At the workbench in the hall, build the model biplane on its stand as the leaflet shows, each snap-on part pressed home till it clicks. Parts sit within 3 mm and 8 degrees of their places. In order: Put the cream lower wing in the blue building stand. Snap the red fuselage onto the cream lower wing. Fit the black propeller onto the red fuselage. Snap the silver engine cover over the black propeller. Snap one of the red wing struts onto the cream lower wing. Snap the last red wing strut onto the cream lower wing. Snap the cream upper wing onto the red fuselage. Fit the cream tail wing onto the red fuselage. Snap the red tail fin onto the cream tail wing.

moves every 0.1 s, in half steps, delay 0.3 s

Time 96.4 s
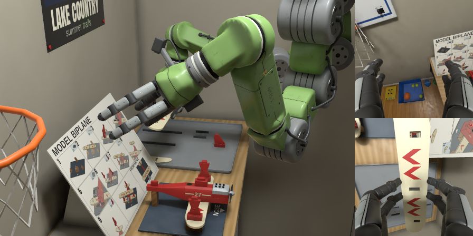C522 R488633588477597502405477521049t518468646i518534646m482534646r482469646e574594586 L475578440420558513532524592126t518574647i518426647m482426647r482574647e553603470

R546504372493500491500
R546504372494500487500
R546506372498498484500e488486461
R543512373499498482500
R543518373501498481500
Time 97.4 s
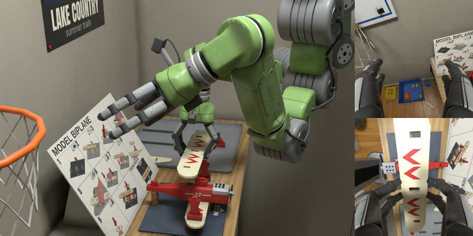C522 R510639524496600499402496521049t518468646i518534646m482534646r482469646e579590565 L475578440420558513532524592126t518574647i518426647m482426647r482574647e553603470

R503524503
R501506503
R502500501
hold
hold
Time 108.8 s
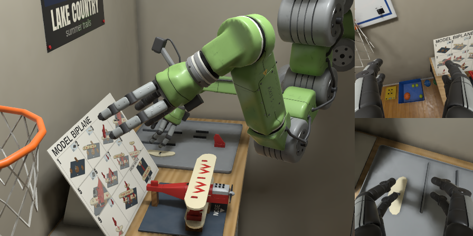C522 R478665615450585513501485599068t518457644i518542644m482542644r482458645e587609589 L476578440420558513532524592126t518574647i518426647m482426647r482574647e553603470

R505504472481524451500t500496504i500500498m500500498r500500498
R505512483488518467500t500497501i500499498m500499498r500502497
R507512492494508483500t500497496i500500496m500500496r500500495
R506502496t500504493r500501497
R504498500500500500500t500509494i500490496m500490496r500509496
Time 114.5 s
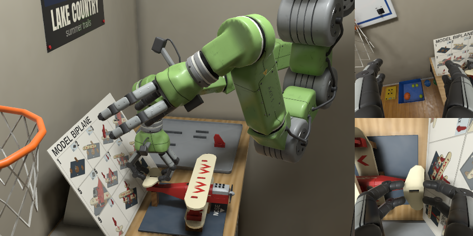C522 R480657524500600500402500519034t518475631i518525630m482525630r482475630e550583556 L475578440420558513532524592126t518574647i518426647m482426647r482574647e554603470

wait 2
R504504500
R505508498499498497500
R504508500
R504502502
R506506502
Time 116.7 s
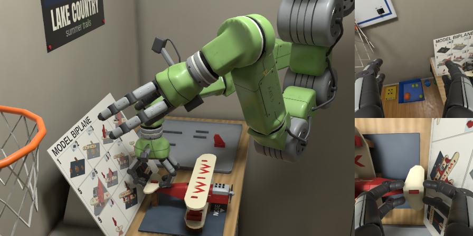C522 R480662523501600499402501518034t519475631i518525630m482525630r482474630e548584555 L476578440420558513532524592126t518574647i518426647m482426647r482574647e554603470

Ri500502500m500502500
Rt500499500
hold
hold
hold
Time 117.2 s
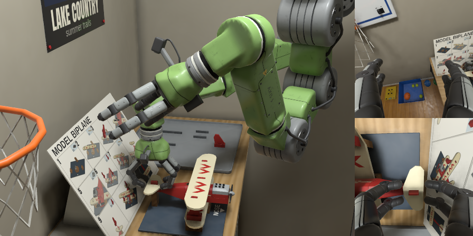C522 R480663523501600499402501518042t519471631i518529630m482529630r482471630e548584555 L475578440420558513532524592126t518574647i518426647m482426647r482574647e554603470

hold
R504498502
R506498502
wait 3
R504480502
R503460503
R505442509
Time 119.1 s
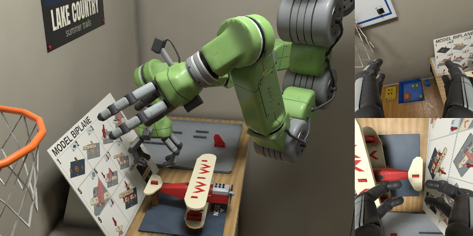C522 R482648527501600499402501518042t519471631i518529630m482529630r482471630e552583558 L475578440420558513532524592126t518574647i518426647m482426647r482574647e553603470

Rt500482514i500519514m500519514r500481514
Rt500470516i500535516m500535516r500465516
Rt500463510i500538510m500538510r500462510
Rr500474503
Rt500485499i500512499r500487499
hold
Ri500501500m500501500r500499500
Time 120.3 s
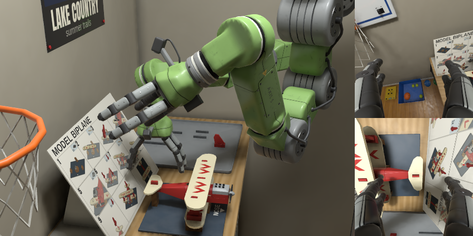C522 R482648527501600499402501518126t519428647i518573647m482573646r482427646e553583558 L475578440420558513532524592126t518574647i518426647m482426647r482574647e553603470

R553460588496470546500t500504500i500489500m500488500r500512500
R559460599502464553500t500504500i500489500m500488500r500512500
R563460610513458553500t500505500i500489500m500488500r500512500
R564462612525456549500t500507500i500489500m500488500r500512500
R564468612535456540500t500508500i500488500m500488500r500512500
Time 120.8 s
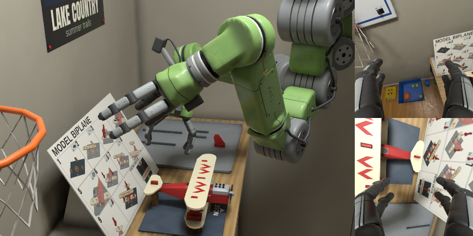C522 R491638545469595490405469499094t519443647i518554647m482553647r482448647e577597572 L476578440420558513532524592126t518574647i518426647m482426647r482574647e553603470

R564474614544458529500t500509500i500488500m500488500r500512500
R563478616550458514500t500509500i500488500m500488500r500512500
R563484616554458500500t500509500i500488500m500488500r500512500
R560490617552456484500t500510500i500488500m500488500r500512500
R558498617550458468500t500512500i500487500m500488500r500512500
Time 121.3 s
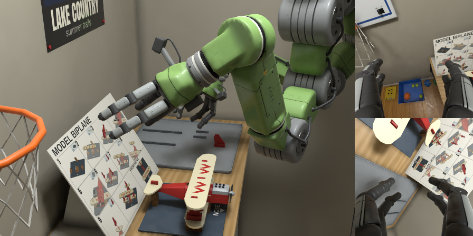C522 R506629573441581494430446454067t519454647i518537647m482536647r482465647e612607584 L476578440420558513532524592126t518574647i518426647m482426647r482574647e553603470

R556508618541458458500t500512500i500487500m500489500r500510500
R557524616530456447500t500512500i500494500m500495500r500505500
R551546609517456442500t500513500i500495500m500496500r500504500
R543570595504460443500t500502499i500497499m500497499r500503499
R532592569496466451500t500504498i500490497m500491497r500509497
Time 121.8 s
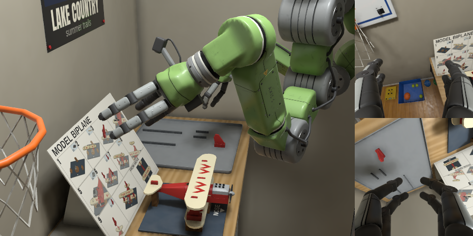C522 R521629603459591507450484415033t519471647i518520647m482519647r482481647e616605582 L476578440420558513532524592126t518574647i518426647m482426647r482574647e553603470

R518606540492474462500t500504500i500499500m500499500r500501500
R508600516493484475500t500505499i500497499m500497499r500503499
R504580506t500507499i500493498m500494498r500506498
R504550502501498498500t500502501i500503501m500503501r500497501
R503522499t500501500i500499500m500499500r500501500
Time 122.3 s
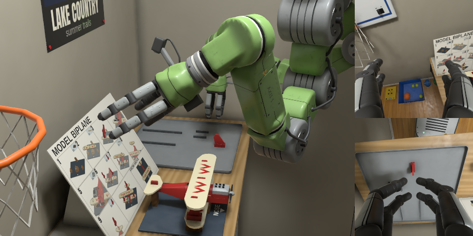C522 R530651620497600500475499403016t519481646i518513646m482513645r482487645e601603588 L475578440420558513532524592126t518574647i518426647m482426647r482574647e553603470

R503504499502500501500t500499501i500506502m500506502r500494502
R502500501
hold
R502508501
R502524501i500501500
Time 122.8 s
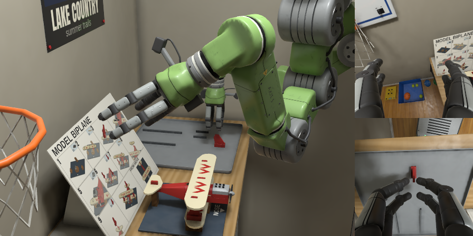C522 R530659621500600500477500403014t519484646i518513646m482514646r482486646e599606588 L476578440420558513532524592126t518574647i518426647m482426647r482574647e553603470

R502540501
R502548501
R502546501
R503536499
R503522499
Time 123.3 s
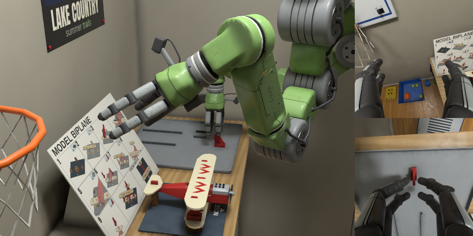C522 R530665621500600500477500403016t519484646i518516647m482516646r482484646e599608588 L475578440420558513532524592126t518574647i518426647m482426647r482574647e553603470

hold
hold
hold
Rt500505500i500495500m500496500r500504500
hold
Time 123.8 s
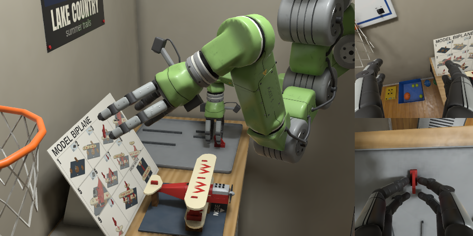C522 R530672621500600500477500403016t519484646i518516647m482516646r482484646e600611588 L475578440420558513532524592126t518574647i518426647m482426647r482574647e553603470

Ri500495500m500495500r500504500
Rt500505500i500495500m500495500r500505500
Ri500495500m500495500
Rt500504500i500495500m500495500r500505500
Rt500499500i500499500m500495500r500505500
Ri500500499m500495500r500505500
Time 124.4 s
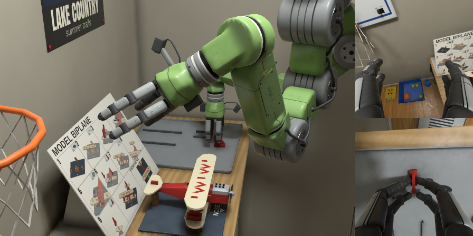C522 R530672621500600500477500403006t519489646i518511647m482512646r482488646e600611588 L475578440420558513532524592126t518574647i518426647m482426647r482574647e553603470

Rt500507497i500489495m500492496r500507496
Rt500521490i500472484m500475485r500524485
Rt500531481i500459470m500462470r500538471
Rt500533478i500456465m500460466r500541467
Rm500460467r500540468
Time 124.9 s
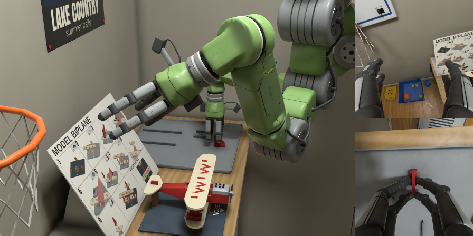C522 R530672621500600500477500403003t519490647i518509647m482506647r482493647e600611588 L475578440420558513532524592126t518574647i518426647m482426647r482574647e553603470

Rt500531479m500461468
hold
hold
R502476501501498503500
R502452496503498508500
R494424483509500521500
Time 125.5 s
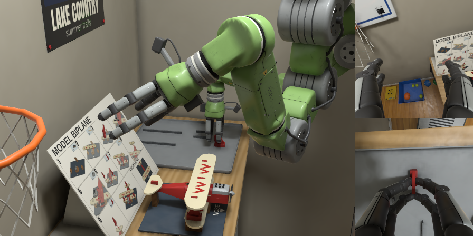C522 R530672621500600500477500403000t519493646i518508646m482504645r482495645e600611588 L475578440420558513532524592126t518574647i518426647m482426647r482574647e553603470

R486410464512500535500
R472414437512498546500
R459430414508498551500
R448452399501498550500
R444466393496496548500
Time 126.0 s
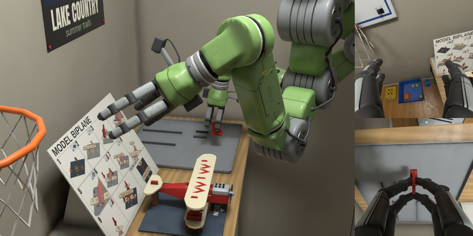C522 R527656616482598507477502403000t519493646i518508646m482504645r482495645e607609585 L475578440420558513532524592126t518574647i518426647m482426647r482574647e553603470

R440480392490494541500
R437486390485492533500
R436490388481492520500
R436490388482492508500
R434494387483492495500
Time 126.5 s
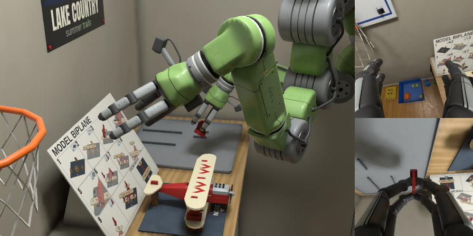C522 R514646592448585506480494402000t519493646i518508646m482504645r482495645e621611582 L476578440420558513532524592126t518574647i518426647m482426647r482574647e553603470

R434496387485492483500
R432496386490494472500
R432496386494494461500
R436498392498494456500
R439498400504496454500e346430438
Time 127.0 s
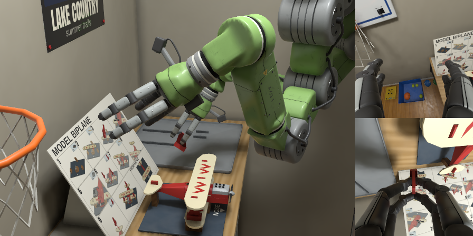C522 R498644563446583491486480403000t519493646i518508646m482504645r482495645e605611582 L476578440420558513532524592126t518574647i518426647m482426647r482574647e553603470

R447500412507498457500
R455502424506498464500
R462506433506498468500
R472514447505498476500
R483528467504500484500
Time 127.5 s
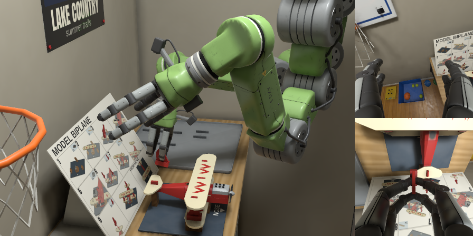C522 R482645536480597491482487402000t519493646i518508646m482504645r482495645e567596568 L475579440420558513532524592126t518574647i518426647m482426647r482574647e553603470

R494532487
R500516496
hold
hold
R504500502500498500500
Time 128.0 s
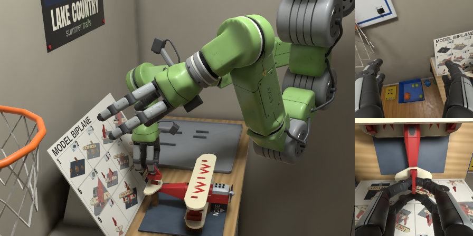C522 R476651525499600496481496402000t519493646i518508646m482504645r482495645e548581557 L475579440420558513532524592126t518574647i518426647m482426647r482574647e553603470

R502504501503496499500
R500506500504496500500
R501504498504496502500
R504502502
R504504502
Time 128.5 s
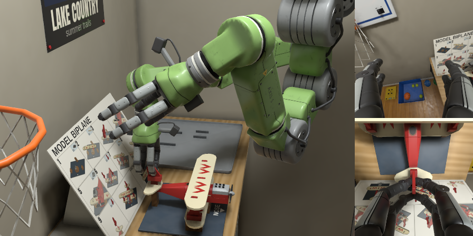C522 R476651525499600496482496402000t519493646i518508646m482504645r482495645e547581557 L476578440420558513532524592126t518574647i518426647m482426647r482574647e553603470

R503506503502500501500
R504508502
R502506501500500500500
R502504501
hold
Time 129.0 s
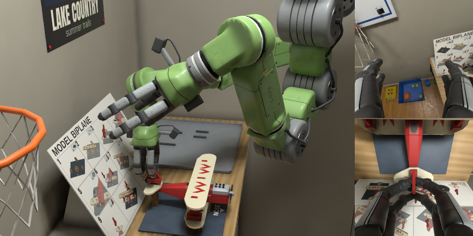C522 R475653524499600499484499401000t519493646i518508646m482504645r482495645e547581556 L476578440420558513532524592126t518574647i518426647m482426647r482574647e553603470

hold
hold
R504504502
R504508502
R504512502
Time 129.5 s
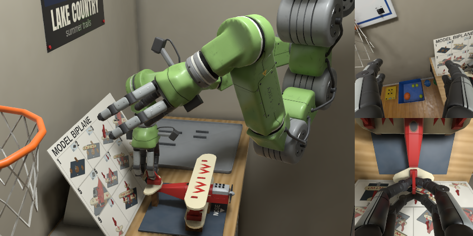C522 R475654524499600499484499401000t519493646i518508646m482504645r482495645e547582556 L475578440420558513532524592126t518574647i518426647m482426647r482574647e553603470

R504516502
R506520502
R506520502
R506520500
hold
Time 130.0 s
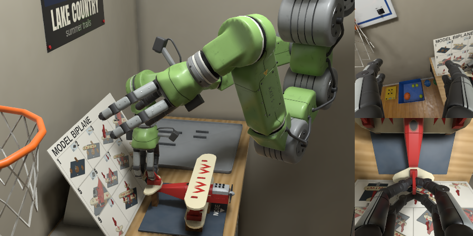C522 R475654524499600498484498401000t519493645i518508646m482504645r482495645e546581556 L476578440420558513532524592126t518574647i518426647m482426647r482574647e553603470

hold
R504508500t500517491i500475486m500477487r500523487
R506498500t500501500i500499500m500499500r500501500
R504498502t500499500i500501500m500501500r500499500
R504498502t500499500i500501500m500501500r500499500
Rt500499499i500501499m500501499r500499499
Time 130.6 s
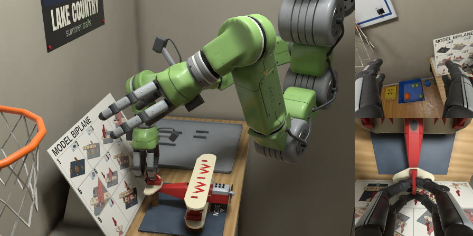C522 R475655524499600498484498401000t519493646i518508646m482504645r482495645e546581556 L476578440420558513532524592126t518574647i518426647m482426647r482574647e553603470

Rt500498499i500502499m500502499r500498499
Rt500494500i500506500m500507500r500494500
Rt500494501m500507501r500493501
R504496502i500504501m500507501
R504476502t499493501i500507501m500509501r500491501
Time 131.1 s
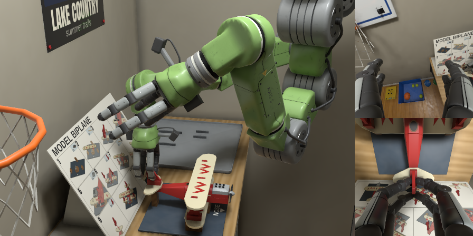C522 R475654524499600499484498401005t519489646i518511646m482507645r482492645e546582556 L476578440420558513532524592126t518574647i518426647m482426647r482574647e553603470

R504450502499500502500t499489500i500512500m500513500r500487500
R506422502495500511500t500487500i500514500m500515500r500485500
R513406505492500520500i500511500
R528400511487500532500t500495500e574544530 Le498498499
R544406518484500539500e593564538 Le498498499
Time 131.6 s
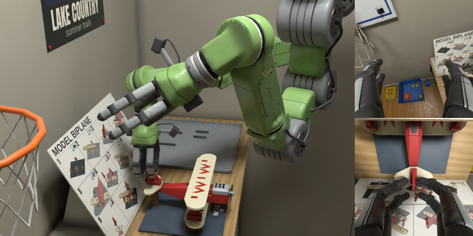C522 R475651524499600499484498401020t519481647i518518647m482517646r482483646e547581556 L475578440420558513532524592126t518574647i518426647m482426647r482574647e553603470

R567434527483500541500
R581460535482500540500
R590486539482500538500
R592500539486500535500
R586508537488500530500
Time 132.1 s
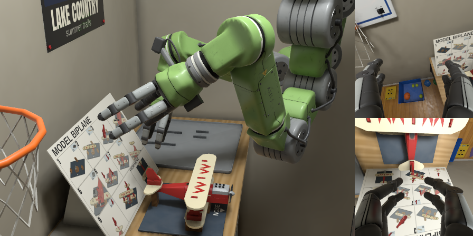C522 R483627527471595487487483402044t518470647i518530647m482530646r482470646e568592565 L476578440420558513532524592126t518574647i518426647m482426647r482574647e553603470

R568510530492500520500
R546508521495500513500
R522506509
hold
hold
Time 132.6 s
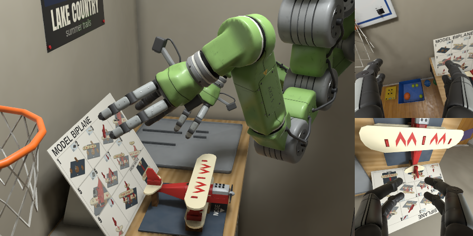C522 R503626537446580476494468406044t518470647i518530647m482530646r482470646e601607580 L476578440420558513532524592126t518574647i518426647m482426647r482574647e553603470

hold
hold
hold
hold
hold
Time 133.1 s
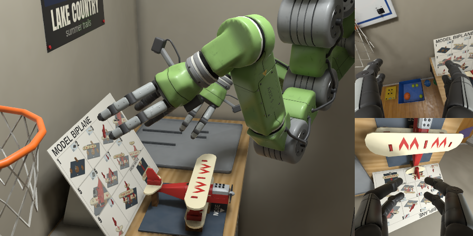C522 R505627537444579475495467406044t518470647i518530647m482530646r482470646e605608581 L475578440420558513532524592126t518574647i518426647m482426647r482574647e553603470

hold
hold
hold
hold
hold
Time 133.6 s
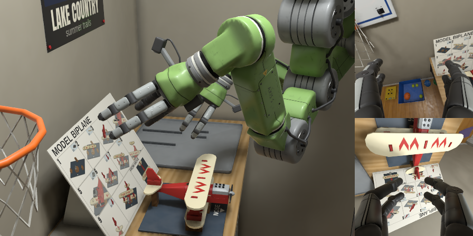C522 R505627537444579475495467406044t518470647i518530647m482530646r482470646e605608581 L476578440420558513532524592126t518574647i518426647m482426647r482574647e553603470

hold
hold
hold
hold
hold
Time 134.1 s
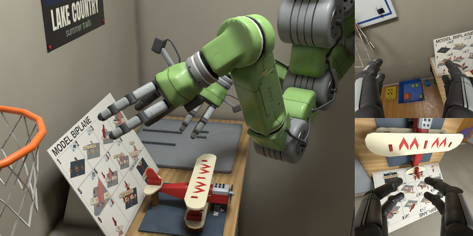C522 R505627537444579475495467406044t518470647i518530647m482530646r482470646e605608581 L476578440420558513532524592126t518574647i518426647m482426647r482574647e553603470

done
